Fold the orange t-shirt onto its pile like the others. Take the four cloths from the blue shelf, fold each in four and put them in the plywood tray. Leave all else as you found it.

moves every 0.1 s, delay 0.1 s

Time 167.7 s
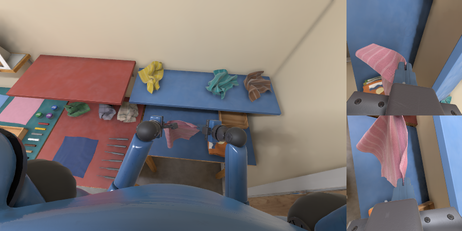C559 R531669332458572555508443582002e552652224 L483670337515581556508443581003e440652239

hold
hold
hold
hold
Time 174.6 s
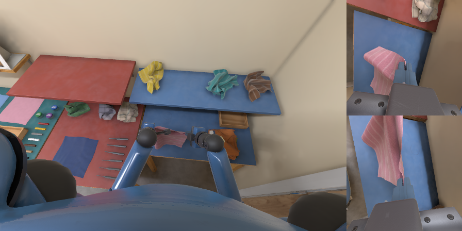C559 R517684330465577554509446584002e556652222 L466684336488583554509446584003e438652234

R501510506497500500500 L500510506498500500500
R501511507497501500500 L500511507497500500500
R502511508 L501511508
R502511509499500500500 L501511508
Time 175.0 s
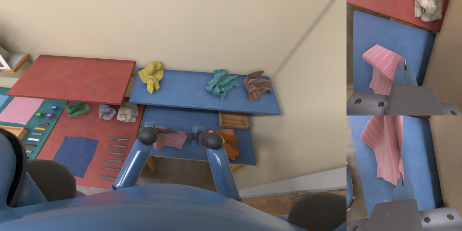C559 R518689333465579550510449586002e555652226 L466689338488585551509449586003e440652237

R502512509 L500512509499499500500
R502513510 L500512511
R502513512 L501512512
R502513513 L501513513
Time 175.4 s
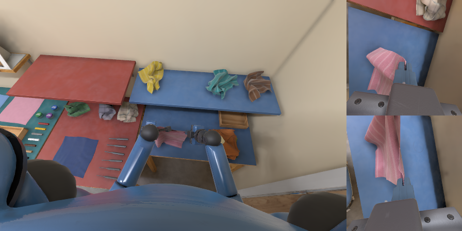C559 R518695337464579550509450586002e554653230 L466694343488585550509450586003e442653241

R502513514 L501514515
R502514515 L501514515
R502514516 L501513515
R502513516 L501513515
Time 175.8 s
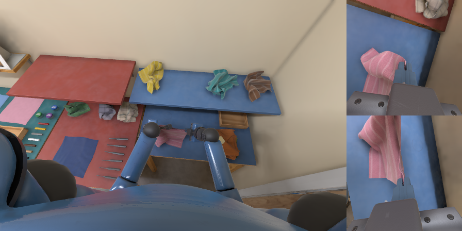C559 R519701344464579550510450586002e553653236 L467701349488585550509450586003e445653246

R503513515 L502513515
R503514514 L502514515501500501500
R502514515501500499500 L501514516
R502514516 L501514516501500500500
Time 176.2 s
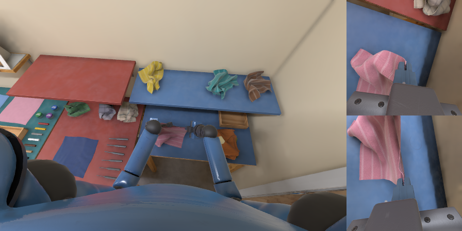C559 R519706350464579550509450586002e552653241 L468706355487585551509450586003e446653251

R503514517502501499500 L501513516502500499500
R503514516 L501514516
R502514516501500500500 L501514516502500500500
R502514517501500500500 L502513517
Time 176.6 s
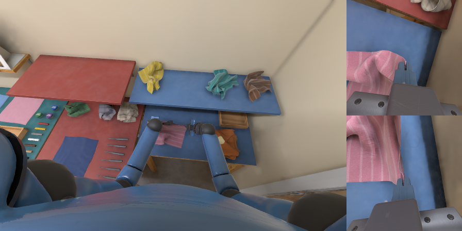C559 R520713358465578552509448585002e551652250 L468713363488584553509448585003e449653258

R503513516501500499500 L502513516501500500500
R503512515502500499500 L501511516502500500500
R502510515 L501510515
R502509513501501500500 L501509514502500500500
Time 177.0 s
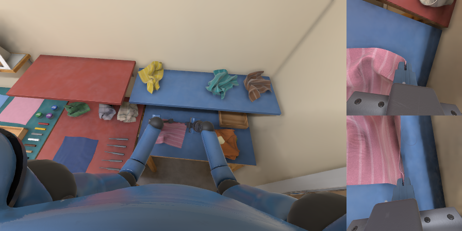C559 R521719364465577554509446584002e550651258 L469719370488583555509446584003e451652265

R502508513502501500500 L501508513
R502508513502500499500 L501508512501499500500
R502508512501500499500 L501507513502499500500
R502507512502500500500 L501507512502500500500
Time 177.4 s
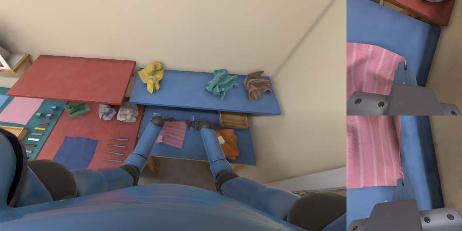C559 R522723370465576555509444582002e550649265 L470723376488582556509444583003e453650271

R502506512 L501506511502500499500
R502505511501500499500 L501505511
R502504510502500499500 L501504510502500500500
R501503506 L500502506
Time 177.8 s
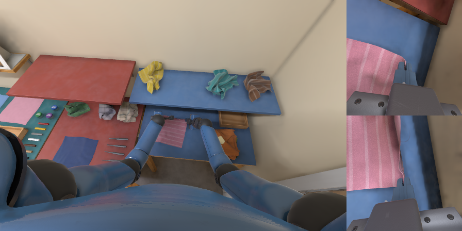C559 R522726375465574557509442581002e550646271 L470726381488580559508442581003e455648276

R501501502 L500500502
R501499500
hold
hold
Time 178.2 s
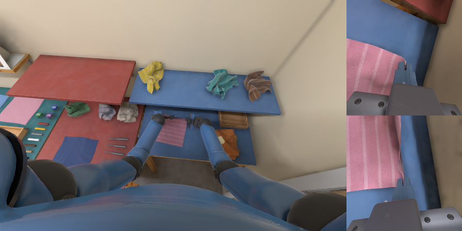C559 R522726376465574558509441580002e549646272 L471726382488580559509441580003e455648277

hold
R499495495501501499500 L499498496501500500500
R498490490 L498495493502501500500
R497488487502501500500 L497494491502501500500
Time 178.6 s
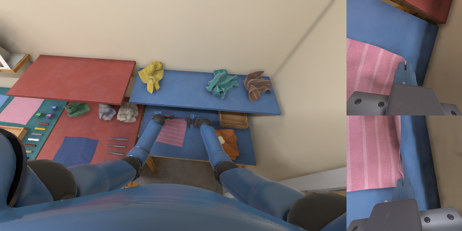C559 R522725375466574559509441580002e549648267 L470726380489579560509441580003e454649273

R497489486503502500500 L497494490502501500500
R497491486 L498496490503501500500
R498493488502501499500 L498497491503501499500
R497495489503501499500 L498498492502501499500
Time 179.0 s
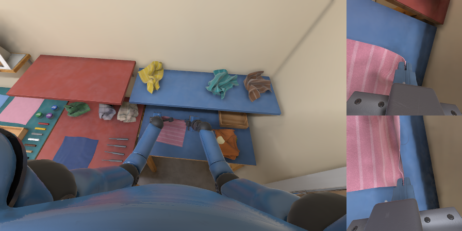C559 R521721370467572561510438578002e550650260 L470724377490577563510438578003e452651269

R497497488503501500500 L497499492502501500500
R497499486502502500500 L497499491503501500500
R497500486502502500500 L498499490503501500500
R497500486503502499500 L498500489502502500500
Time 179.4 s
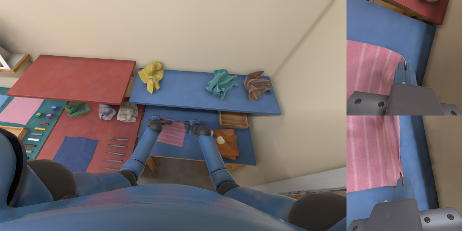C559 R519720364469570565512435575002e550652250 L468723373492575566511435575003e450652261

R497501485 L497501490502502500500
R497501485502501500500 L497502490502502499500
R496501486503502500500 L497501491502502499500
R496502486 L497502490503501500500
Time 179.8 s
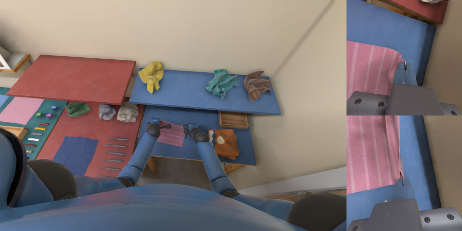C559 R518720357471568568513433573002e551653243 L467723368495573568513433573003e448653256

R497502486502502499500 L497502490503501500500
R497503486503502499500 L498502490502502500500
R497503486502502500500 L498502491502502500500
R497503487501502500500 L497503491
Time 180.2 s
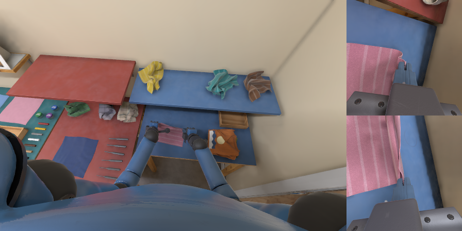C559 R516721352474566571514430570002e552653239 L466724365496571571514430570003e447653252

R497505487501502500500 L497504491501502500500
R497507487 L497505491
R497508487500502500500 L498506491500501500500
R498509487 L498506492500502500500
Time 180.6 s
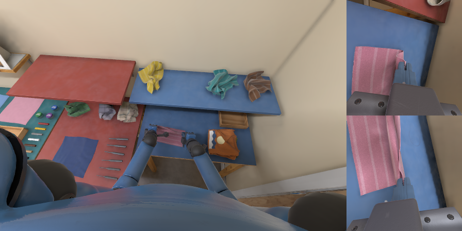C559 R515724345475564572516429569002e554653234 L465726360498569572516429569003e445653247

R498510488500501500500 L498507492500502500500
R498510490500502500500 L498507492500501500500
R498509492 L498507493500501500500
R499509493500501500500 L498507495500502500500
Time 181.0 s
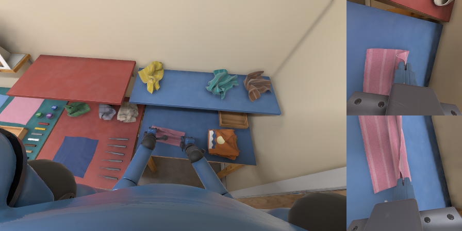C559 R514728341477565573518429568002e555653233 L465729357500570572518429568003e445653246

R499508494500502500500 L498506496
R499508495 L499506496500501500500
R500507497 L499506496
R500504498 L499504498
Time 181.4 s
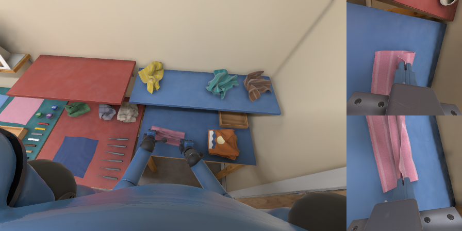C559 R513731338479565573520429568002e555653233 L464732355502570572519429568003e445653245

R500501499
hold
hold
R501498501500501500511 L500496501500500500512
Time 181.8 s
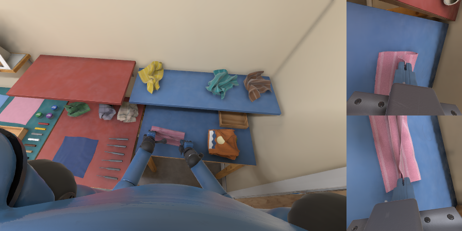C559 R513733338479565573520429568002e555653233 L464733354502570572519429568003e445653245

R501495501500501500525 L500494501500500500527
R501494501 L500494501
R501495501500500499538 L500495501500500500540
R500496501 L500495501500500500530
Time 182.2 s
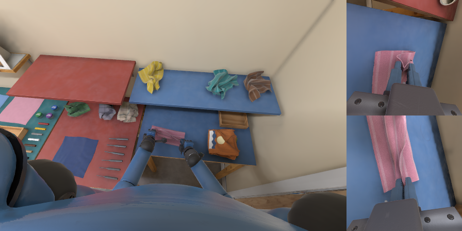C559 R513731338479565573520429568021e555653232 L464731355502570572519429568030e444653244

R500497501 L500496501
R500498501 L500498501
L500499501
R500499501 L500499501
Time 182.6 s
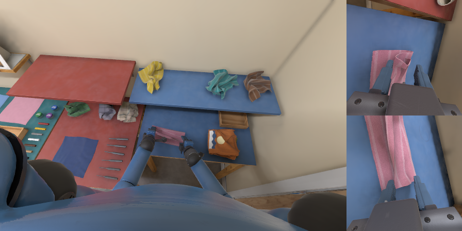C559 R513730339480565573519429568040e555653232 L464730355502570571519430568045e444653244

R500498500 L500498500
R500496497 L499496497
R501494494 L498494494
R502491491 L497492490
